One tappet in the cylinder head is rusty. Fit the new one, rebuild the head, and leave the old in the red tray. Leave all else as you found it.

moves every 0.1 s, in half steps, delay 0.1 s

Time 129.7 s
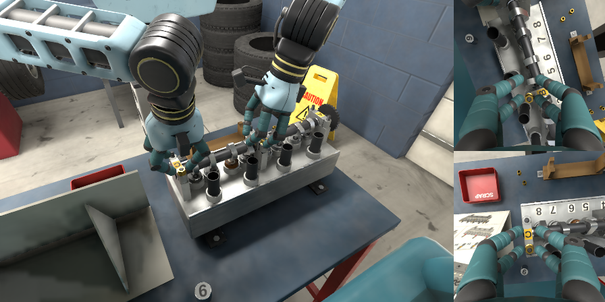C542 R474575335488596527592500538015t519485631i519516631m481516631r481485631e407512340 L512576352471596495484500599014t519515631i519485631m481484631r481516631e560498419

Rt500504500i500496500m500496500r500504500 Lm500504500r500496500
Ri500496500m500496500r500500499 Lm500504500r500500501
Rt500502499i500496498m500495498r500506497 L501500503500498500500t500497498i500505497m500505498r500494497
R498500503500498500500t500506497i500489495m500487494r500515494 L501500503500496500500t500494496i500511494m500511495r500488494
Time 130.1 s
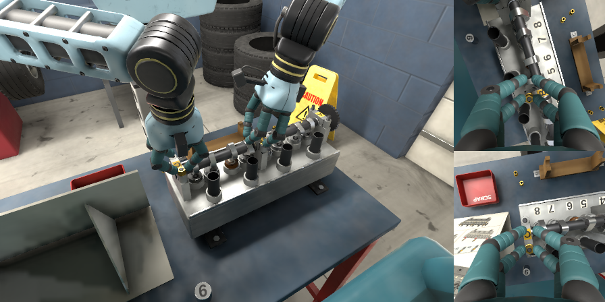C542 R474575335490596528594500534007t519489631i519512631m481513631r481486632e407512340 L512576352471596495483500599005t519511631i519489631m481487631r481513632e560497419

R496500502500494500500t500511495i500483491m500480490r500522490 L499500502500494500500t500500501i500500501m500503500r500496499
R496500502500482500500t500511494i500483491m500478488r500524488 L500498500500484500500t500502502i500497502m500504500
R496500499500468500500t500507496i500489494m500481490r500520490 L500498500498468499500r500496500
R494500498500434500500t500499500i500499500m500490496r500511496 L502500497498434499500m500505500
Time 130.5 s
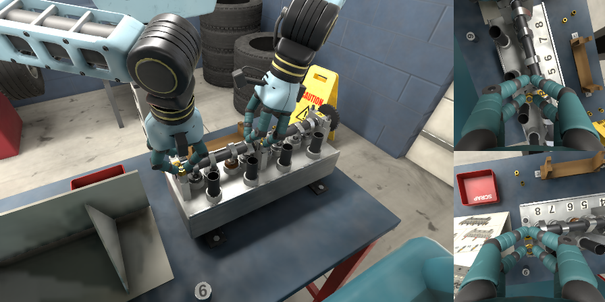C542 R474575335489596527593500537000t519494628i519505627m481512631r481489631e407512340 L512576352471596494480500598001t519509631i519492630m481487632r481513631e561497420

R489500495500400500500t500495502i500506502m500497499r500504499 L504500493500400500500m500506499r500494499
R488498492500374500500t500495502m500497499 L508500491500376500500e498460503
R490498489500362500500t500499501i500502501m500494498r500508497 L511500490499364502500m500507498r500494499e489452495
R494498487500356500500t500507497i500491496m500485493r500517492 L512498493499360502500m500507497r500493498e479456484
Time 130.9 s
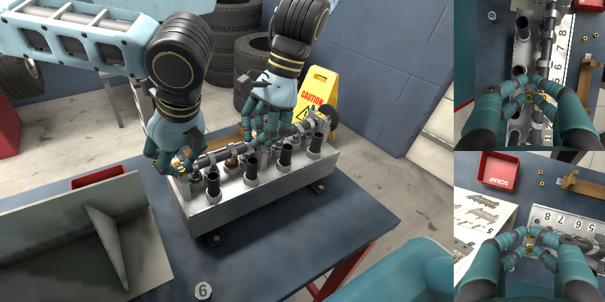C542 R473575334478596519566500575003t519490630i519508629m481513631r481488631e411511340 L513576350478596482438500578003t519510631i519490631m481487633r481513632e561494421

R497500486500356500500t500513494i500482491m500477488r500524487 L512500496499358502500m500507497e474462478
R500498486500354500500 L514500497499358502500m500508497r500492497
R503498488499356502500t500503499i500494497m500486494r500516493 L515500503498356499500m500508497r500492497
R506498487497354501500t500496501i500505501m500496498r500506497 L516498505498356499500m500509496r500491497
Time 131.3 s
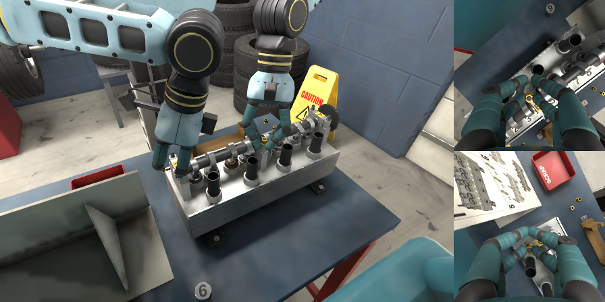C542 R472575331471596498492499600000t519494628i519505627m481511630r481488631e413508340 L516576349497596472401500511003t519510631i519490631m481487632r481512632e558487419

R509500489498356499500t500495501i500507502m500498499r500504498 L514498507498356499500
R512500493500356500500t500496501 L512498510498358499500m500510496r500490496e455500459
R513498494500356500500t500502499i500496498m500489496r500512495e458478494 L510498514498358499500m500510496e455506459
R514498497500356500500t500510496i500486493m500481491r500521490e454478496 L506498516499358497500r500489496e456508461
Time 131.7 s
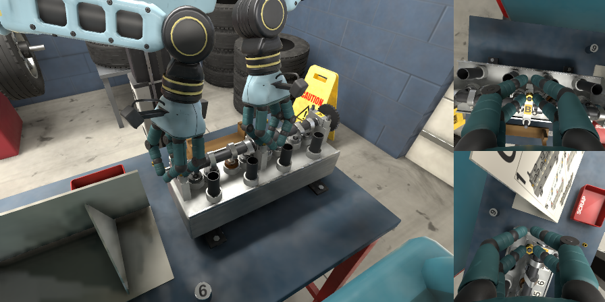C542 R473575328482596477422500562005t519489629i519510629m481513630r481487631e408505339 L519576350518596478423500436003t519510631i519490631m481488632r481513632e552485413

R516498501500356500500t500512495i500482491m500478489r500524488 L505500518501356498500m500511495r500489495e459518464
R516498505500356500500i500487493 L502500518500358500500e465518470
R516500508500356500500t500503499i500495498m500486494r500516493 L500500519500358500500r500488495
R514500512501356498500t500496502i500505502m500496499r500506498 L495498518500358500500m500512495
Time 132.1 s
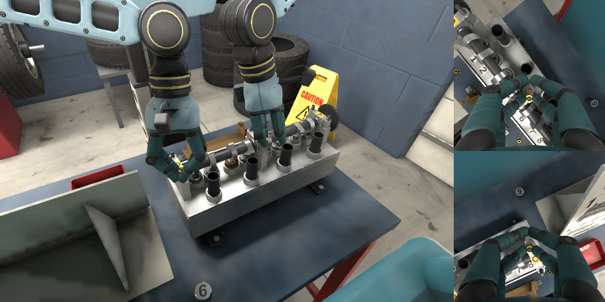C542 R476575327504596471401500486000t519493628i519504627m481511630r481489631e401502339 L520576352529596498494500400003t519510631i519490631m481488632r481512632e546487407

R512502515501354498500t500494502i500507503m500498500r500504499 L493498517501358498500r500488495
R509500515501356498500 L489498517501358498500m500513495r500487495
R506500516499356497500t500501499i500500499m500493497r500509496 L488498514500358500500
R502500518499356497500t500504498i500496498m500491496r500510495 L485498512500358500500m500514494
